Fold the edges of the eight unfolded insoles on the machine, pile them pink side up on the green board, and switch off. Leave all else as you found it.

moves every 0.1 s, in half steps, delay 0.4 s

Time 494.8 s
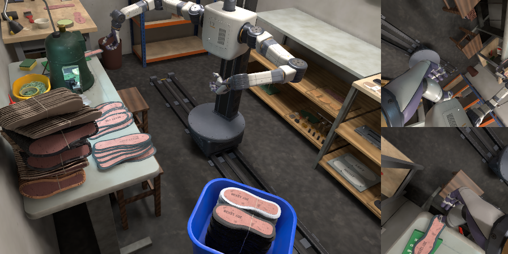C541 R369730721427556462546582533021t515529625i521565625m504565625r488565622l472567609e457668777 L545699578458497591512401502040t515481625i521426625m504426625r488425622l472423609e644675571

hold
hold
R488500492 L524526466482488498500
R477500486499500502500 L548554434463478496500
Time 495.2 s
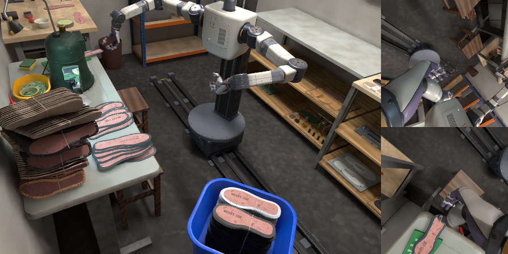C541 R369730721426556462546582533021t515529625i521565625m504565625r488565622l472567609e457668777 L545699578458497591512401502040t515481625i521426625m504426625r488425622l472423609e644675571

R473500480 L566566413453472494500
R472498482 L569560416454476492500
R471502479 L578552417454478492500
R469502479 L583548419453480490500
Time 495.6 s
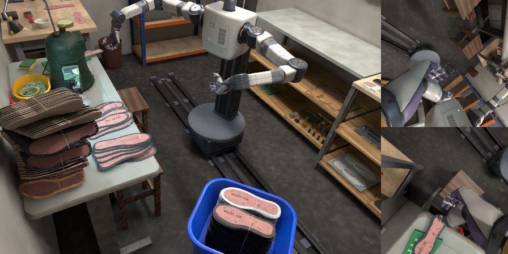C541 R368730721426556463546582533021t515529625i521565625m504565625r488565622l472567609e456669776 L546700577457501590511401506040t515481625i521426625m504426625r488426622l472423609e645675572

R469502474 L591540422453480488500
R467498472 L596534425453484488500
R468500470 L598528430454486486500
R467500472 L603524434455488484500
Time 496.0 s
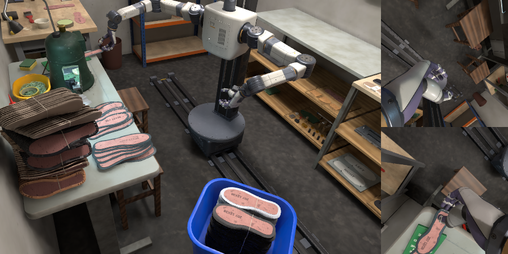C541 R363730717426556462545583533021t515529625i521565625m504565625r488565622l472567609e453671771 L559714559443529577503407538040t515481625i521426625m504426625r488426622l472423609e657672579

R467500472 L606516439457490483500
R467500472 L611510443458492481500e543480553
R468500470 L613506448457494479500e538482554
R470500471 L613500455457496477500e536480555
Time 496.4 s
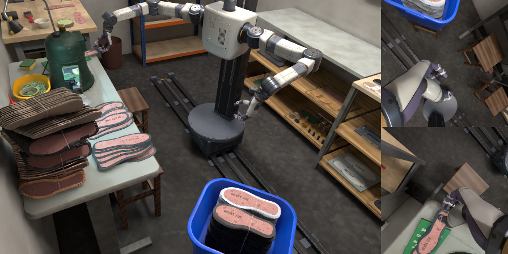C541 R355730711426556462545583533021t515529625i521565625m504565625r488565622l472567609e447675761 L581723541439559553489427568040t515481625i521426625m504426625r488426622l472423609e670666591

R467500472 L617494462460498475500e535476559
R467500472 L620488466460500475500
R469500472 L620482472461500474500
R476498477 L620478478462502470500
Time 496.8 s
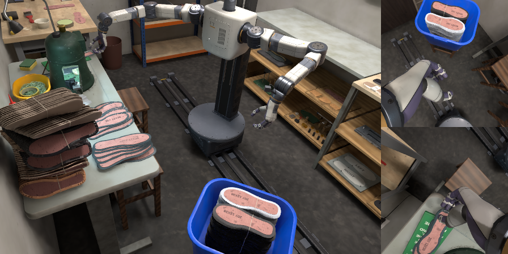C541 R350730706426556462546583533021t515529625i521565625m504565625r488565622l472567609e444677754 L600725530444576533478449583040t515481625i521426625m504426625r488426622l472423609e676663598

R498494493 L619472486462504468500
R523486508 L619468493465506467500e521478567
R546462520e517476572 L618464503466508463500e519482568
R562442522499498502500 L618460509469508462500e517484572
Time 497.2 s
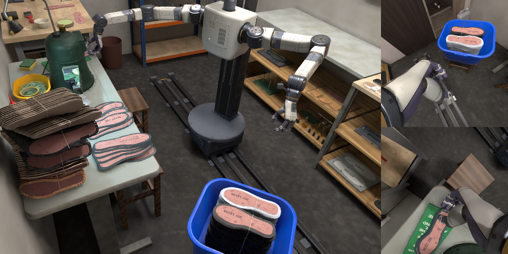C541 R343730700426556462545583533021t515529625i521565625m504565625r488565622l472567609e441679743 L625724522459591509472478593040t515481625i521426625m504426625r488426622l472423609e682658610

R580434519497498503500 L614456514470510460500e514482575
R591442517492496506500 L603458519473510461500e511486572
R600452516486496510500 L569472515484508473500e506492549
R605464515485494514500 Le502498518
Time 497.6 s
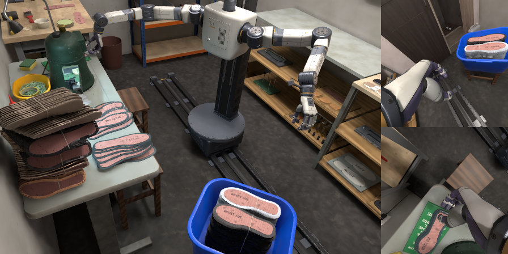C541 R348725701426555462545583533021t515529625i521565625m504565625r488565622l472567609e443675752 L653717520485597484475512596040t515481625i521426625m504426625r488426622l472423609e687652627

R610470513484494516500 L503500499499500497500
R612470512482494515500
R612468514482494515500 L500500500
R605472513483494513500
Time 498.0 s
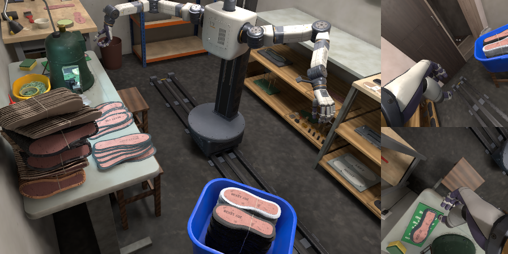C541 R364715704424550458541586530021t515529625i521565625m504565625r488565622l472567609e451670768 L670710522504595470485530594040t515481625i521426625m504426625r488426622l472423609e688650636

R569482509488494509500
R529494502
R503500499
hold
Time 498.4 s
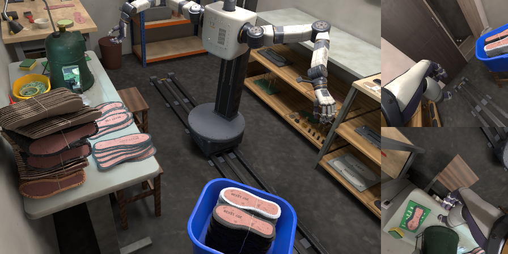C541 R388707707420535450528594520021t515529625i521565625m504565625r488565622l472567609e470662789 L671710522505595469486531594040t515481625i521426625m504426625r488426622l472423609e689650637

hold
hold
hold
hold
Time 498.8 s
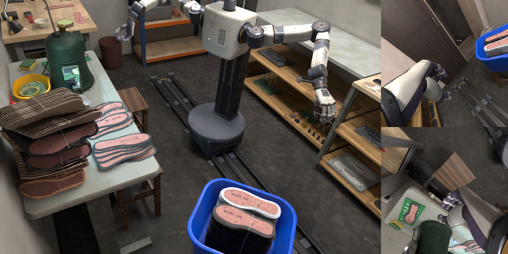C541 R394705707421531447526595517021t515529625i521565625m504565625r488565622l472567609e473660792 L671710522505595469486531594040t515481625i521426625m504426625r488426622l472423609e689650637

hold
hold
hold
hold
